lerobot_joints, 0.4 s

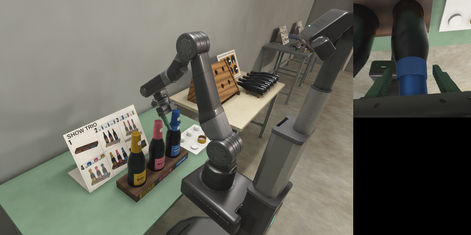R joints -5 38 93 -3 85 -3, 403 -44 956, -58 -10 -81, 16 -99 1, 76. Torso joints 458. Base. Camera -273 687 1609, 57 -63 -52, -70 -71 9
{"j1.pos": -5.2, "j2.pos": 38.0, "j3.pos": 92.7, "j4.pos": -2.6, "j5.pos": 85.4, "j6.pos": -2.6, "grip.pos": 69, "t1.pos": 457.5, "forward.pos": 0.0, "left.pos": 0.0, "turn_left.pos": 0.0}

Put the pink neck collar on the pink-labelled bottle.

{"j1.pos": -4.8, "j2.pos": 34.5, "j3.pos": 91.2, "j4.pos": -1.9, "j5.pos": 89.9, "j6.pos": -3.0, "grip.pos": 69, "t1.pos": 457.7, "forward.pos": 0.0, "left.pos": -0.1, "turn_left.pos": 0.0}
